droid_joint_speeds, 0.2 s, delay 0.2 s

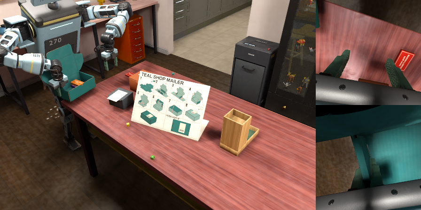R joints 116 48 -116 115 87 -72 -123, 403 -234 62, -14 -3 -99, -16 99 0, 9. L joints 125 34 -114 109 92 -70 -103, 463 150 129, 0 0 -100, -9 100 0, 76. Torso joints 419. Base. Camera 1922 -837 1006, -58 57 -58, 72 70 -3

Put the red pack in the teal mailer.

[0.02, 0.01, 0.01, 0.02, 0.01, -0.01, 0.01, 1.00, -0.05, 0.42, -0.21, -0.30, -0.05, 0.21, -0.81, 0.31, -0.006, 0.000, 0.000, 0.00]
